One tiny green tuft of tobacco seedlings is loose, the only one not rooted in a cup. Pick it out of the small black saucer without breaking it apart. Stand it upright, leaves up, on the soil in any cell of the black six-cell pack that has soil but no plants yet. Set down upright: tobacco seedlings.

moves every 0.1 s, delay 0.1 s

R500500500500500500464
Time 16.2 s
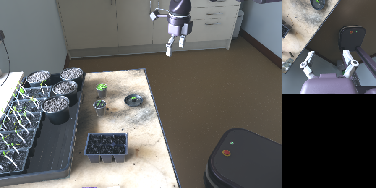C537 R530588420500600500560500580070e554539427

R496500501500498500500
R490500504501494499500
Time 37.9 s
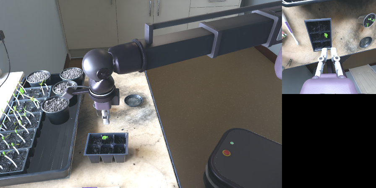C537 R476616369499599514499486599010e499568374

hold
hold
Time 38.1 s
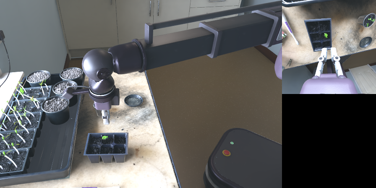C537 R476616369499599514499486599010e499568374

hold
hold
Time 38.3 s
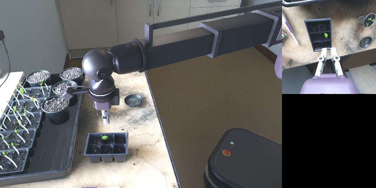C537 R476616369499599514499486599010e499568374

hold
hold
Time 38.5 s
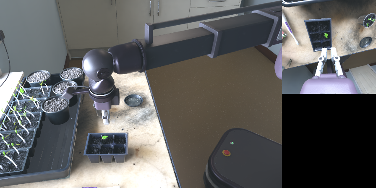C537 R476616369499599514499486599010e499568374

hold
hold
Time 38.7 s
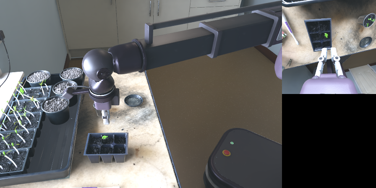C537 R476616369499599514499486599010e499568374

hold
hold
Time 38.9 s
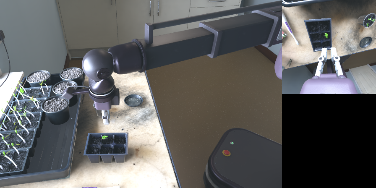C537 R476616369499599514499486599010e499568374

hold
hold
